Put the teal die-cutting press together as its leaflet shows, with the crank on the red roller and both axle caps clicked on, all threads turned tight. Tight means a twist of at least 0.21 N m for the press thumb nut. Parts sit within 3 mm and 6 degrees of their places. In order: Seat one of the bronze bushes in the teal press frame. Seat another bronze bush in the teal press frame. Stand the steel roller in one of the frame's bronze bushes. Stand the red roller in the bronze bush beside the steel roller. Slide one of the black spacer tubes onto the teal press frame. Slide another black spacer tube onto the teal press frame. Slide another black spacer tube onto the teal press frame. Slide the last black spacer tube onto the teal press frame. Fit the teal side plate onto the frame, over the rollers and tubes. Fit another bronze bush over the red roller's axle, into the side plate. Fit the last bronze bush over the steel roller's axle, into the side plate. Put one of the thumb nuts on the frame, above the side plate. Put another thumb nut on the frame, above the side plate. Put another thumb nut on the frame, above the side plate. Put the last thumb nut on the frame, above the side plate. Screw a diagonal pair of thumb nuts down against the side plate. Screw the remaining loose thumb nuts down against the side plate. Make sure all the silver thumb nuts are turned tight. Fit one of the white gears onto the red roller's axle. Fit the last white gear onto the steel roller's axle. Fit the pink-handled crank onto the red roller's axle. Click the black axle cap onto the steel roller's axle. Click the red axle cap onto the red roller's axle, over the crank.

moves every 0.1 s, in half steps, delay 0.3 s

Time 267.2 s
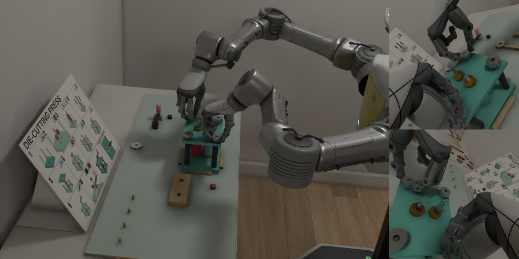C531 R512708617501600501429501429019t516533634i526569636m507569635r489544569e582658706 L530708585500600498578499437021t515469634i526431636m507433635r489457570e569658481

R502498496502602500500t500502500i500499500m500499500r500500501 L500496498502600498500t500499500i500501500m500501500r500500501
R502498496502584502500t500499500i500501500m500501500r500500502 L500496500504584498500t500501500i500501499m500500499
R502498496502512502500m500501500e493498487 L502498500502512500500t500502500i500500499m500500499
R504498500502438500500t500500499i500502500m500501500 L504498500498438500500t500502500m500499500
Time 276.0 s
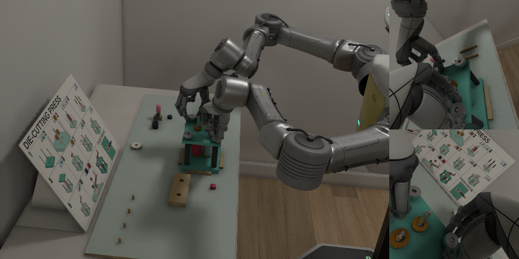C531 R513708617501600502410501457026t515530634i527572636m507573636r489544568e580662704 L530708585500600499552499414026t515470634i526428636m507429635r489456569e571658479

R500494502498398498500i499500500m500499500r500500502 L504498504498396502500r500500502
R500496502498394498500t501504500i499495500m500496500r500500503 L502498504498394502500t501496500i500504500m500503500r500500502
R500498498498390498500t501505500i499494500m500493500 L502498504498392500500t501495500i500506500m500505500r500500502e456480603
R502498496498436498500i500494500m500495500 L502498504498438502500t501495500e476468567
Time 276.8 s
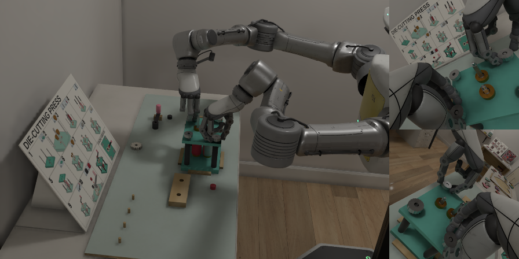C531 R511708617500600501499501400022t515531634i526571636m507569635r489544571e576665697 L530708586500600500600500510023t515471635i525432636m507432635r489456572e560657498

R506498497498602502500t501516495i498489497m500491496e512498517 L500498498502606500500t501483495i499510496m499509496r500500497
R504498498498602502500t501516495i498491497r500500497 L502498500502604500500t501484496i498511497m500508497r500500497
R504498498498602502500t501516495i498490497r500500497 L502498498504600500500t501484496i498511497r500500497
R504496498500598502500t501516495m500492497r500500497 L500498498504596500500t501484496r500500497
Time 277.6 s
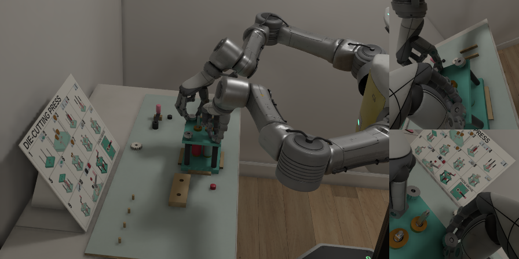C531 R512708617501600499401500485019t516533634i526569635m507568635r489544565e578662701 L530708585500600500526500403020t516467634i525430636m506432635r489456565e571657480

R504496498502504500500t501514496i499493498m500494498 L502498500500504500500t500487496i499510497m500506497
R504496498502536500500t500506499i500497499m500497499r500500501 L502498498500534500500t500495499i500504499m500503499r500500501
R504498498500574500500t500499500i499500500m500500499 L502498498500572500500t500500499i500499500m500499500
R502498496500544500500i499500500m500500499 L504498500502544500500t500501500
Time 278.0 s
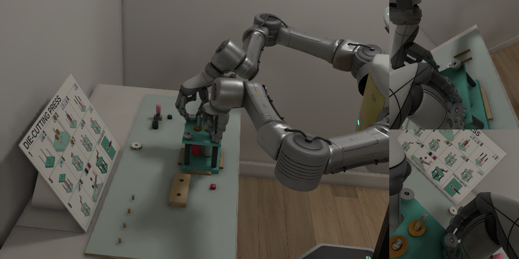C531 R512708617500600500401500488020t516532634i526569635m507568635r489545562e578662700 L530708585500600500522500403020t516467634i525431636m506433635r489455561e570657480

R502498498502468500500t500499500i499500500m500500499 L502498500500470498500i499500500
R504496502502418500500t500500499i500501500m500501500 L504498500498418500500t500501500m500499500
R504496504500402502500t500499500i500503500m500502500 L506496501500402502500t500503500i499499500m500498500
R502498502498400500500t500498500m500502500 L506498501502400502500i500498499m500497500e501524494
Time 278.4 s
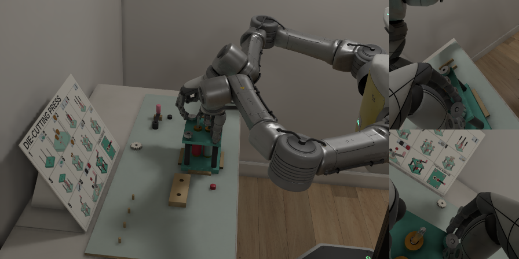C531 R512708616501600500400501506023t515530634i525569636m507570635r489545563e576662697 L530708585500600500505500400023t515468634i526427636m506431635r489455563e569658482

R500498502498398500500 L504498502502398502500i500498499
R498498502498398500500t500499500 L502500502500398502500t500501500
R498498502498398498500i500501500r500499501 L502498504500396502500t500501500i500501500m500499500r500501504
R500496502498398498500i500499500m500501501r500499508 L503498506500396502500i501500500m500501500r500501508
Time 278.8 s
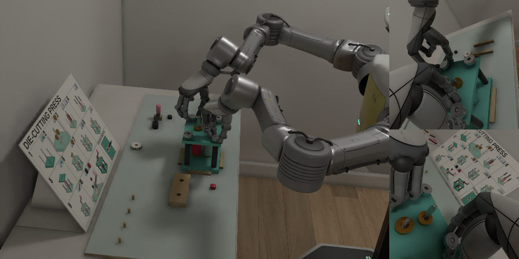C531 R512708616501600502422502438027t515529634i525572636m507573635r489545563e581663706 L531708585501600500570500429028t515471634i525426635m506428635r489455563e570659480

R502496500498394498500t500503501i500495500m500497501r500499508 L502496504498394502500t500497500i500503500m500504500
R502498498498392498500m500496501 L502498504496394500500i500506500m500505500e458466603
R504498498498452498500t501504501i500499500m500494500 L502496502496454502500i500504500m500505500e485456550
R504496500500542498500t501505500m500494499 L502494502498540502500t500502500i500504500m500505500
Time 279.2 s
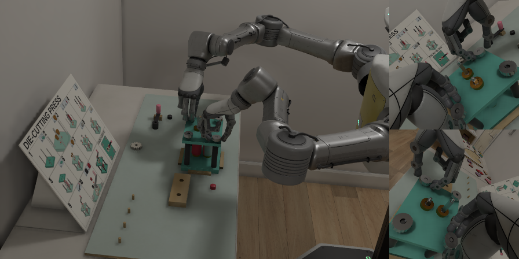C531 R512708617499600502486502401027t515529634i525572636m507573636r489543570e577665700 L531708585501600501600499497028t515471634i526426635m506429635r489456570e562660494

R506496499502594500500t501506499i500495499m500498499r500500499e536472561 L506496497498592500500i500504500e533524421
R506496497500604500500t501511497i499490498m500494497r500500497 L504496496500606502500i500504500m500500499
R506498497498604500500t501517494i499488496m499491495 L504498498502606500500t501493499i499502499m500504498
R506498499498604502500t501517494i498490497m499491496r500500497e509510515 L504500500502604500500t501486497i499506498m500506497r500500497
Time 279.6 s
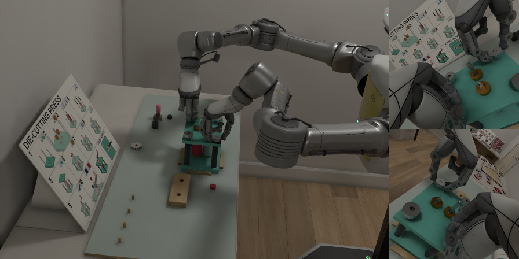C531 R512708617500600502476502403022t515532635i526571636m507569636r489544571e578664701 L531708586501600499599499488024t515472634i526431636m506432636r489456571e563657493

R506496497498602502500t502519494i498489497m499490497r500500497 L502498500502602500500t501482496i498509497m500509497
R504496498498602502500t501518495r500500497 L502498500502602500500t501485496r500500497
R504496498500600502500t501513497i499491498m500493498 L502498500504600498500t500490497i499507498m500506498
R504496496502600502500t500505499i500497499m500498499r500500501 L502498500502600498500t500497499i500502499m500502499r500500501e480526524
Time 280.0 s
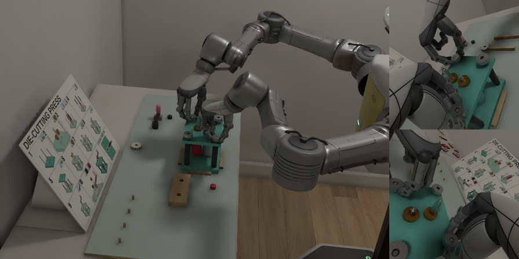C531 R512708617501600501416501446019t516533634i526569636m506568635r489544567e581662706 L530708585500600498563499422020t516468633i526430636m506434635r489456569e570658480

R502496496502598502500t500500499i500501500m500501500r500500502 L504496500502598500500t500501500i501500500m500499500
R502496498502536502500t500500499m500501499 L506498499502536500500t500502500
R504496498502456500500t500500499i499501499m500501499 L504498500500454498500i499500500m500499500
R506496501500410500500i500502500m500501500 L506496501500408500500t500502500i499499500
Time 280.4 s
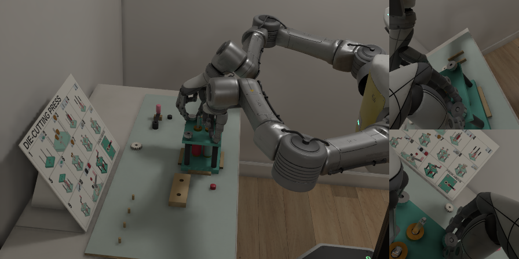C531 R512708617501600499401501515021t515531635i526569636m506569636r489544567e575663695 L530708585499600499495499400021t516468633i526428636m506432635r489456569e568661483

R502496504500398500500t500498500i500504500m500503500e531504551 L506498501500398502500t500502500i499498499m500499499
R500500502500396500500t499497500i500504500m500503499 L504498502502396502500t500501500
R500498500498396500500 L502498502502396502500i500499500
R500498500496398500500i500501500m500501500r500500501 L502498504502396502500
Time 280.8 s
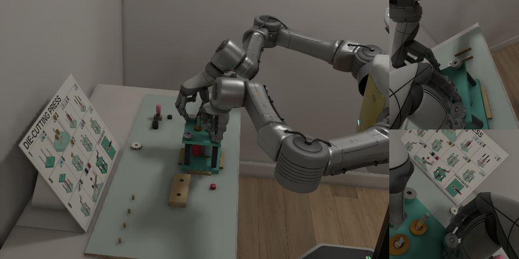C531 R513708617501600501406501466025t515531634i526572636m506572636r489544568e580663703 L531708585500600499543499410026t515470633i526427636m506429636r489456569e571657479

R498498502496398500500r500500502 L502496504500396502500
R500498502498396498500t500501501i500497500r500500504 L502496504498396502500t500501501i500502500r500501502
R500496498498392498500t501504500i500494499m501496500r500500503 L503498506498392502500t500498501i500505500m500504501
R502496496498404498500t501504500i500494500m501495500 L502496504498404504500t500497501i500506500r500500502e463468598
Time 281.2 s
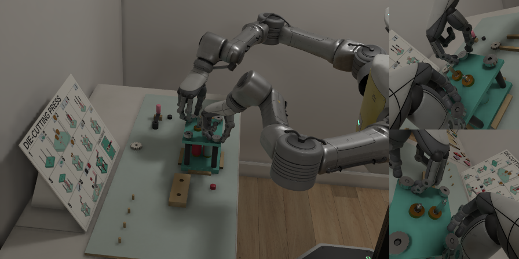C531 R512708617500600501455501411030t515528634i526575636m506574635r489544568e580664704 L531708585501600500594499465027t515470633i526426636m506430635r489456569e566659486

R504498496500480498500t501505500i500499500m500495500 L502496502498480504500t501495500i500506500m500504500e495464527
R506496497502562498500m500495500 L504494502498562502500t500497499i500502499m500501499e521500452
R508496499500600500500t500499500i499497500m500499500 L506494497500598502500t501489497i499503498m500503498r500500498
R506496497498604500500t500505498i499493498m500497498r500500499 L502496498502604502500t501485495i499507497m500508496r500500497
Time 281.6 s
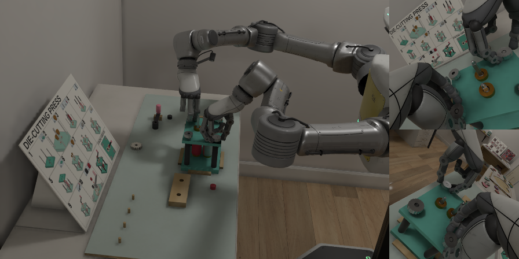C531 R511708617500600500506500400023t515531634i526571636m507569635r489544571e575667695 L530708586501600500599499517023t515471635i526432636m506433636r489457571e560654500

R504498498498602500500t501512496i499490497m499493496r500500497 L500496498502604502500t501484495i498510497m500510496r500500497
R504500498500604502500t501517495i499490497m499491496e505516510 L500496498502604500500t501485496r500500497
R504498498500602502500t501516495i498492498r500500497 L500494498504602500500t501486496r500500497
R504496498498600502500t501516495i498492498r500500497 L500496498504600500500t501486496r500500497
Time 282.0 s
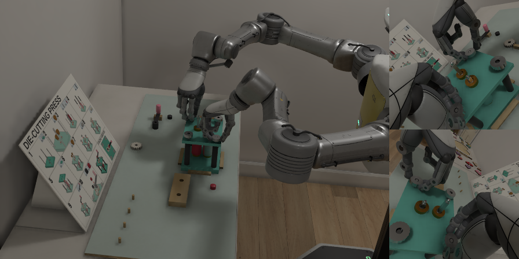C531 R512708617501600501438502422021t515532634i526569635m507569635r489544570e581661706 L531708585500600498584499446020t516467634i526431635m506432635r489456569e568658484

R504496498500600502500t500509498i499495499m500495499r500500499 L500496498504600500500t500491498i499506499m500506498r500500499
R502498498502602502500t500501500i500498500m500499500r500500501 L498496498502600500500t500499500i500501500m500501500r500500501e475534531
R502498498502584502500t500499500i500500499m500500499r500500502 L500494500502582500500t500501500i500499500m500499500r500500502
R502498498502512500500t500499500i500500499m500501499 L502496500502510500500
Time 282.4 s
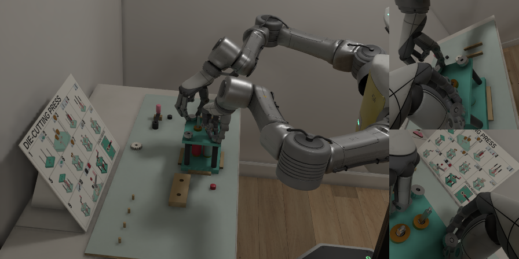C531 R512708617501600499401501484020t516533634i526570636m506569635r489544567e578664701 L530708585500600499525499403020t516467634i526430635m506432635r489456565e570656480

R504496500502440500500i500501500e519500534 L504498500500438500500t500501499i500500499m500500499
R504496504500404500500t500500499i500502500m500501500 L506496501500404500500t500501500m500499500
R502498504500398500500t500499500i500502500m500502500 L506496501500396500500t500502500i499499499m500498499
R500500502498396500500i500501500 L502498502500394502500
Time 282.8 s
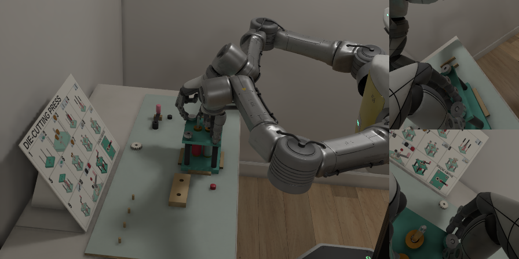C531 R512708616501600500400501497024t515530634i526570635m506571635r489544568e577664698 L530708585500600499513499401024t516468634i526427636m506430636r489456567e569659481

R498498500498394500500m500501500 L502498502500394504500
R498496502498392500500i500501500r500500501 L502498504502392504500t500501500
R500496502498392500500t500499500i500501500 L503496506500390502500r500500501
R500498500498390498500t500503500i499496500m501498500r500500503 L502496504500390502500t500498501i500501501m500502501r500500504
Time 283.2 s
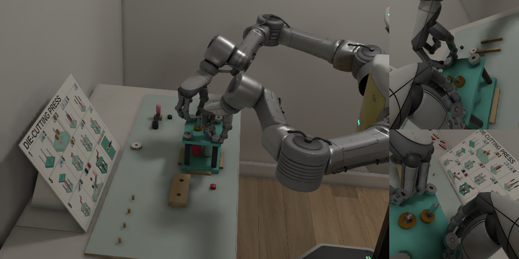C531 R512708617501600502430502429027t515529634i526572635m506573635r489544569e581664706 L531708585501600499578499437027t515470634i525426635m506428635r489456567e569658482

R500498498498388498500t501504500m501496500 L503496506498388502500t500497501i500505501m500504501e456472605
R504496496498436498500i499500500 L502498504498436502500t501496500i500508500e478456566
R506496497500524498500t501504500m500496500 L502494502496524504500t500501500i500506500m500506500
R506496499502586498500t500499500m500499501 L504494500498586502500t500497499i500501499m500501499e529518425
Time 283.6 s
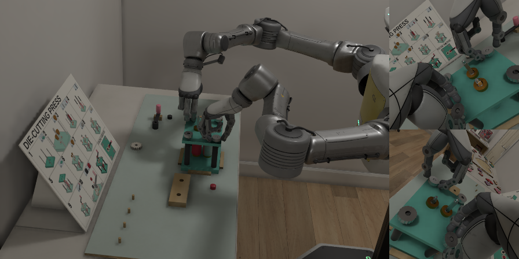C531 R511708617499600501502501400024t515531634i526572636m507571635r489544571e575667696 L531708585501600501599498513025t515470635i525428636m506430636r489456571e561657498

R506496497500604500500t500504499i500493499m500497499r500500499 L504496496500604502500t501489498i500502499m500503498r500500499
R504498498498604502500t501511497i499491498m499493497r500500497 L502498498502604500500t502483496i499507498m500506497r500500497
R506500497498604502500t501517495i499490498m499491496 L502498500502604500500t502482495i499510497m500509497
R506500497498602500500t501517495r500500497 L500496500504604500500t501484495i498511497m500508497r500500497
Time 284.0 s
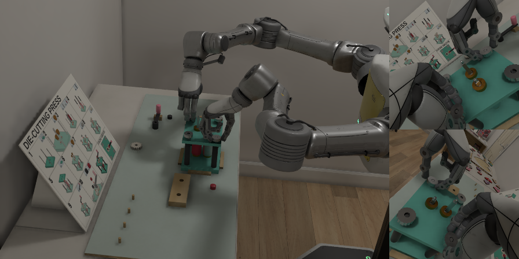C531 R512708617501600502462502408023t515531634i525571635m507570636r489544571e580663703 L531708585500600499596499472022t515469634i526430636m506431636r489456571e565656489

R504498498498600502500t501517495r500500497 L500496500504602500500t501484495i498512496m500509496r500500497
R504498496500598502500t501516495i499491497r500500497 L502496500504596500500t501484495r500500497
R502498498500568502500t501516495r500500497e476498462 L502496500504566500500t501484495m500508497r500500497
R502498498t501516495m500492497r500500497 L502496500502528500500t501484495r500499497
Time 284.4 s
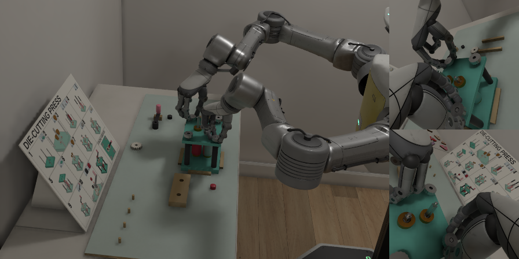C531 R512708617501600500409501458019t516533634i526569636m506569635r489544567e581661705 L530708585500600499550499414019t516467634i526430636m506433635r489456567e571655480

R502496498502506502500t501517495i498493498m500493497r500501497 L504496502t501484495r500499497
Rt501517495r500501497 Lt501484496r500499497
Rt501517495 Lt501484495
R502498498500502500500t501514496m500494498r500501498 L504496500502502500500t501486496i499510497m500507497r500499499
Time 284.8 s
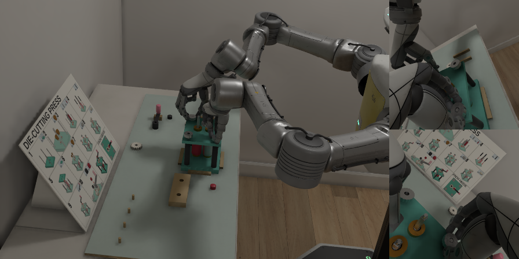C531 R512708617500600500401500487019t516533634i526569635m506568635r489544564e578661701 L530708585500600500523500403019t516467634i526430635m507433635r489455563e571655480

R502498498500534498500t500506498i500497499m500498499r500500501 L502496500500534500500t500494498i499504499m500503499e487522513
R502498498500574498500t500499500i501500500m500501500 L504498500500572500500t500501500i500499500m500499500r500500501e469544537
R502498498500544500500i500501500 L504496500502544500500r500501501
R502498498502470502500 L504498498500468500500t500501500
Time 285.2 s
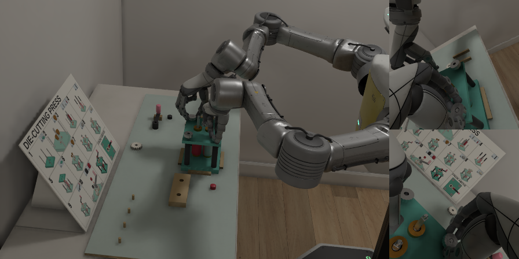C531 R512708617501600500400501497020t516532634i525569635m507569635r489545561e577660699 L530708585500600500514500401020t516467634i526430636m507432635r489454561e570657481

R506496501502416502500t500500499i499502500m500501500e529504551 L506498499498416500500t500501500i500500499m500499500
R506498503500400500500t500499500i500503500m500502500 L506496503500400500500t500502500i499499500m500499500
R502498504498396500500t500498500m500502500 L504498502500396502500t499503500i499497500m500498499e499526494
R498500502498396500500m500501499 L502498502500396502500m500498499
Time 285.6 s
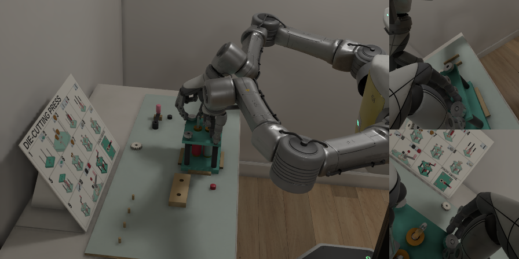C531 R512708616501600501401501488024t515530634i525571635m506571635r489545563e578660700 L530708585500600499522499402024t515469634i526428636m507429636r489455562e570657480

R498498500498396500500 L502498502502396502500i500499500
R498496502498398498500t500499500r500499501 L502496504500396504500t500501500i500501500r500500502
R500496502498398498500t500501500m500501501r500499509 L502496504498396504500t500498500m500501500r500501509
R500498500498394498500t501504500i500496500m500497501 L503498506498392502500t501495500i500505500m500504500
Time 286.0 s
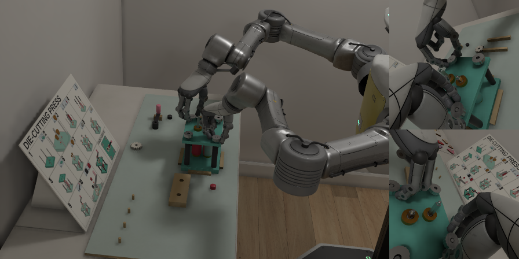C531 R512708617500600502436502423028t515529634i526573635m506573634r489545563e582660706 L531708585502600500583499444030t515471634i525425636m507427635r489455562e568661482

R502498498498396498500r500500506 L503498506498396502500i500505500e460466602
R504498496498462498500t501504500i500495500m500495500 L502496504498462504500t500499500i500506500m500505500e488458539
R506498497500548498500t500501500i499500500m500495500 L502494500498548504500t500501500i500503500m500505500
R506496499502594500500t500499500i500499500m500498500 L504494498500596502500t500496499m500501500e534526418
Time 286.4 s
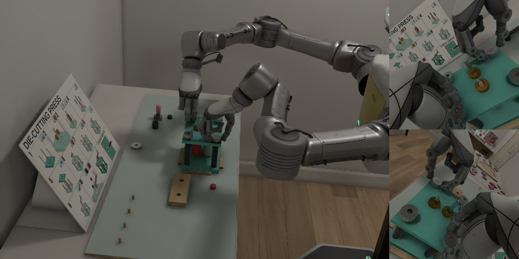C531 R511708617499600501507501400023t515531634i526571636m506571635r489544571e575665695 L531708586501600501598498518024t515469634i525429636m507430635r489456571e560659500

R506496497500604500500t500505499i499496499m500498499r500500499 L504496498500606500500t501489497i500504498m500503498r500500498
R504498500498604500500t501512497i499492498m500494497r500500497 L502498498502604500500t502483496i499509497m500506497r500500497
R506500499498604502500t502518494i499491497m500492496e509512515 L500498500504604502500t501483495i498511496m500508496r500500497
R506500497498602502500t501517495i499492498r500500497 L502496500504602502500t501484496i498512497r500500497
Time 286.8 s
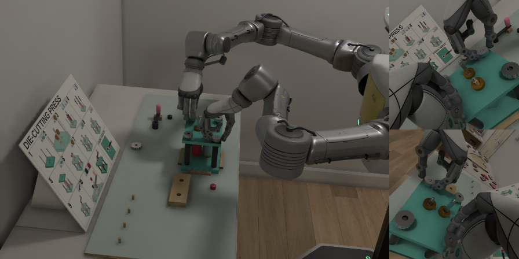C531 R512708617501600502457502410023t515531634i526570636m506569636r489544571e580660704 L531708585501600499594499466022t516468634i526429636m506431636r489456571e565659488

R504500496498600502500t501516495i499491497m500492497r500500497 L502496500504600500500t501485496r500500497
R504498496500600502500t501512497i499494498m500495498r500500498 L500496500502600500500t501489497i499508498m500505498r500500498
R504498496502602502500t500503500i500498500m500499500r500500501 L500496500502600500500t500497499i500502499m500501499r500500501
R504498496502594502500t500499500i500501500m500501500r500500502 L502496500502592500500t500500499i500499500m500499500r500500502
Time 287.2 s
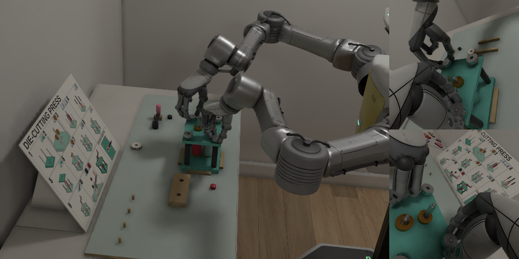C531 R512708617501600500407501464020t516533634i526569635m507568635r489544567e580661704 L530708585500600499546499411020t516467634i526430636m506432635r489456566e571658479

R502498496502528500500m500501500 L504496500502528500500t500501500
R502498498502448500500i500501500m500501500e517504532 L504496500500450500500t500501500i499500500m500499500
R504496502500408500500t500500499i500502500 L506496501498408500500t500501500i500499500
R505498506500402500500t500499500i500503500m500502500 L506496503500400500500t500503500i500498499m500498500
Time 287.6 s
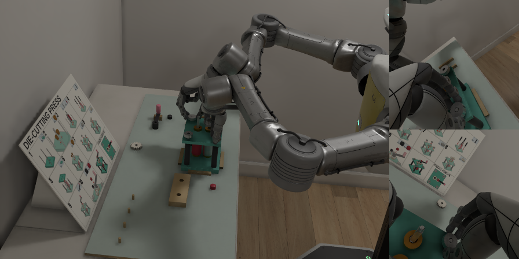C531 R512708616501600500401501516023t515530634i526570635m506570635r489544568e575661695 L530708585500600500495500400023t516468634i526428636m506430635r489456568e568660483

R500500504498400500500 L502498502502400502500i500498499e498528496
R498500500498398500500t500499500m500501499 L502500500502398504500i500499500m500499499
R498498500498398500500 L502500502500396504500t500501500r500500501
R500496502498398500500t500499500m500501500r500500502 L502496504500396502500t500501500i500501500m500499500r500500502
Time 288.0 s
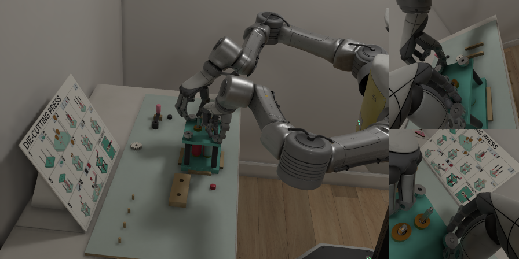C531 R512708617501600501414502449027t515529634i526573635m506572636r489544568e581661705 L531708585501600499560499420028t515470634i526426635m506427635r489456568e571658479

R500496502498398500500t500501500i499498500m500499500r500500503 L503496506500396502500t500499501i500502500m500500501r500500504
R500496500498394498500t500503500i499495500m500496500 L503498506498392502500t501496501i500505500m500504501r500500503e453488599
R502498498498402498500 L502498504496404502500t501496500i500505500e463462596
R504498496498478498500t500503501i500500499m500496501 L502496502496478504500t500499500i500506500m500505500e493462529
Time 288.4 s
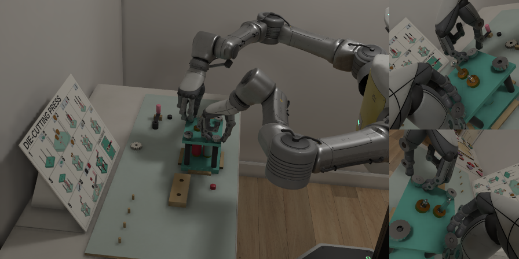C531 R512708617499600502472501404027t515529634i526573635m506573635r489544570e579663702 L531708585501600501599499483029t515471634i526426636m506426635r489456570e564661491

R506498499500562498500t500503500i500501499m500501500 L502494500498560504500i500506500m500505500e521500450
R508496499502600498500t500503499i500497499m500499499 L506494497500600502500t501493498i499502499m500502499
R506496497500604500500t500508497i499492499m500496497r500500497 L504496496502606500500t501486497i499504498m500504498r500500497
R506498495498604502500t501513496i499489498m500491497e521484528 L502498498502604500500t502481495i498509497m500508496
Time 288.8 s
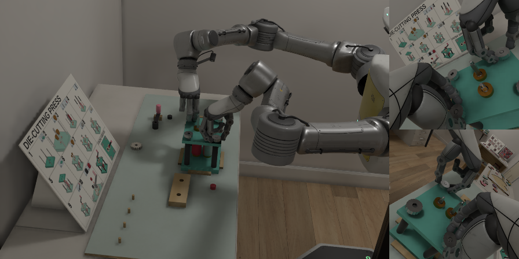C531 R511708617500600501490501401023t515532634i526572635m506569636r489544571e577664699 L531708586501600499600499501023t515470635i526432636m506431636r489456572e561656496

R506500497498604502500t501515495r500500497e505516510 L500496498502604502500t501483495i498511497m500509496r500500497
R504498498498602502500t501515496r500500497 L500496498504602502500t501484495r500500497
R504498498498600502500t501515496r500500497 L500496498504600500500t501484495r500500497
R504498496500600502500t500509498i499495499m500495499r500500499 L500496498502600500500t501490497i499506498m500505498r500500499
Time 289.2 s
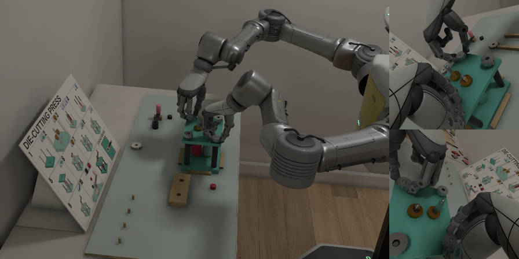C531 R512708617501600501424501435020t516533634i526569635m507569635r489544568e582661706 L531708585500600498572498431020t516467634i526430636m506431635r489456569e569658481

R502498496500602500500t500501500i500499500m500499500r500500502 L498496498502600500500t500499500i500501500m500501500r500500502e475534531
R502498496500584500500t500499500i500501500m500501500 L500494500504582500500t500501500i500499500m500499500
R502500496502510502500 L502496500502510500500t500501500
R504498498502436502500t500500499i500501500m500501500 L504498500498434500500t500501500m500499500
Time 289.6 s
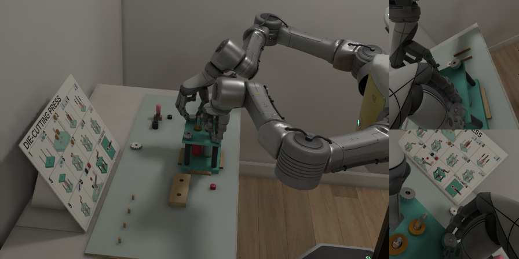C531 R512708617501600499400501503021t516532634i526570635m507569635r489544567e576662698 L530708585499600499507499400021t516467634i526429636m506430636r489456567e569659482

R506496503502402500500i500502500m500501500e534504559 L506496501498400500500t500501500i500500499m500499500
R505496506500396500500t500499499i500502500m500502499 L506496503502396502500t499504500i499498500m500496500
R500500502498396500500t500499500 L502498502502396502500i499497499
R498500500498396500500i500501500 L502500502502396502500i500498500
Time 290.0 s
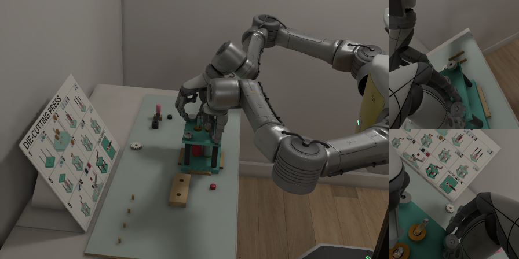C531 R512708616501600501403501477024t515531633i526571635m507572636r489544568e579662701 L531708585500600499533499406025t515468634i526427636m506428636r489456568e571658480

R498496502498398500500 L502498504500396502500m500500499r500500501
R498494502496398498500r500500501 L502496504500396502500i500501500m500501500r500500502
R500496500498396498500t500500501i499497500m500499501r500500503 L502496504498394502500t501496500i500503500m500504500r500500503
R502498498498390498500t500502501i499495500m500497501 L502498504498390502500t501495500i500506500m500505500e454484607
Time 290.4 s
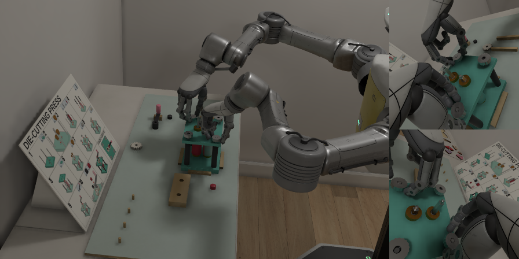C531 R512708617500600502445502416026t515530633i526573635m507572634r489544568e581662705 L531708585501600500589499454031t515472634i526425636m506425635r489456569e567659484

R502498496498428498500t500503501i499495500m500496501 L502498504496430502500t501495500m500505500e475460571
R504498498500516498500t501504500i500499500m500495500 L502496502496516502500t500501500i500506500m500505500
R506496499502582500500t500501500i500498500m500497500 L504494500498582502500i500505500m500505500
R506496499500604500500t501506498i499495498m500497498e538466559 L504496496500604502500t501492498i500503499m500502499r500500499
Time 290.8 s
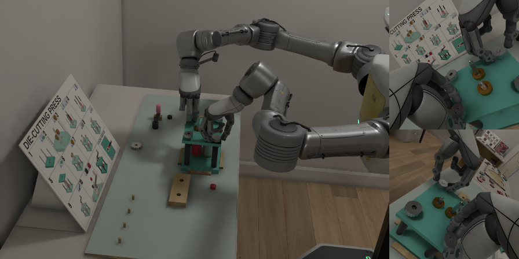C531 R511708617500600500510500401023t515531634i526571636m507570636r489544571e574666694 L531708586501600501598499520023t515470635i526430636m506430635r489456571e560655501

R506498497498604500500t501512496i499491497m500493496r500500497 L504498498502606502500t501485496i499506497m500505497r500500497
R506498497498604502500t502517495i498490497m500491496e514498521 L502498500502604500500t502481495i498510496m500507496
R506498497498604502500t501517495r500500497 L502496500504604500500t501484496r500500497
R504496498498602502500t501516495r500500497 L502496500504602500500t501485496r500500497
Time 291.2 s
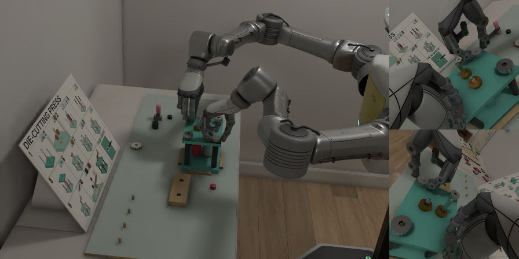C531 R512708617501600501447502415020t516532634i526570635m507569635r489544570e581660705 L531708585500600499590499456021t516468634i526430636m506432635r489456570e567656486

R504496498500598502500t501516496r500500497 L502496498504598500500t501485495r500500497
R504496498500570502500t501516496r500500497 L502496500504570500500t501485496i498511497r500500497
R502496498500532502500t501516496r500501497 Lt501486496r500499497
Rt501515495m499493497r500501497 L504496502500506500500t500486496r500499497
